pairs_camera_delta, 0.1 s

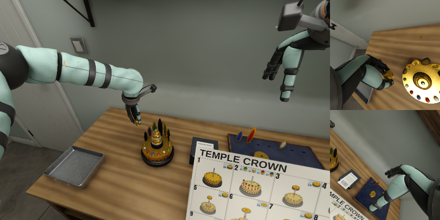R 231 -53 296, 2 81 59, 26 -57 78, 81, tips 13 -10 103, 18 89 104, 3 90 105. L -119 48 606, 25 90 35, 63 12 -77, 20, tips 13 -24 104, 20 -57 105, 5 -55 105. Base. Head 15 31. Camera 598, -2 -81 -59

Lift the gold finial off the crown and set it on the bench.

R: position x=+0 y=+0 z=+0 | L: position x=-35 y=+20 z=+22 rotation rx=+0.5 ry=+16.0 rz=+11.7 grip=-15 thumb thumb_x=+2 thumb_y=-22 thumb_z=-8 index index_x=-2 index_y=+13 index_z=-4 middle middle_x=+0 middle_y=+8 middle_z=-3 | base forward=+0 left=+0 turn_left=+0.0
